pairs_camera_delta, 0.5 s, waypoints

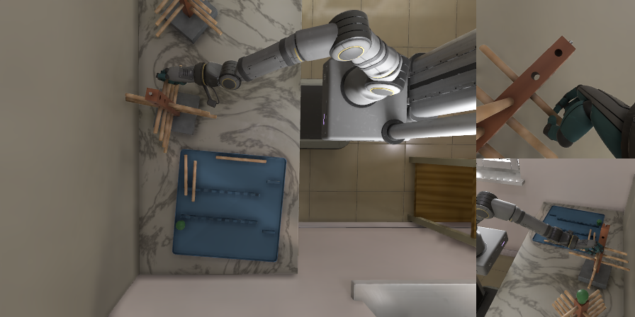R -225 -240 850, -68 -4 74, -73 -10 -68, 2, tips 16 28 90, 16 47 91, 6 38 52. Base. Camera 1106, 3 3 -100

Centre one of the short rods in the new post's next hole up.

position x=+0 y=+0 z=+0 grip=+10 thumb thumb_x=-1 thumb_y=-6 thumb_z=+0 index index_x=-1 index_y=+8 index_z=+0 middle middle_x=+0 middle_y=-1 middle_z=+4 | base forward=+0 left=+0 turn_left=+0.0
